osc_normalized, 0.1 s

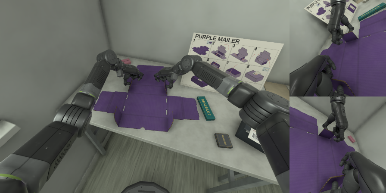R 651 -70 47, 4 6 -100, 60 80 7, 29, tips 17 16 107, 16 78 107, 6 44 74, -10 40 66, -21 39 60. L 661 98 46, 4 -6 -100, -53 85 -7, 30, tips 15 -16 107, 16 -78 107, 6 -44 74, -10 -40 66, -21 -39 59. Base. Head 3 44. Camera 110 4 545, 67 4 -75, 5 -100 0

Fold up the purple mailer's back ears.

[0.012, 0.037, -0.039, 0.003, -0.013, -0.096, 0.39, 0.000, 0.000, 0.000, 0.000, 0.000, 0.000, 0.000, 0.000, 0.000, 0.000, 0.000, 0.000, 0.000, 0.000, 0.000, 0.010, -0.034, -0.046, -0.014, -0.011, 0.092, 0.40, 0.000, 0.000, 0.000, 0.000, 0.000, 0.000, 0.000, 0.000, 0.000, 0.000, 0.000, 0.000, 0.000, 0.000, 0.000, 0.000, 0.000, 0.000, 0.000, 0.000]
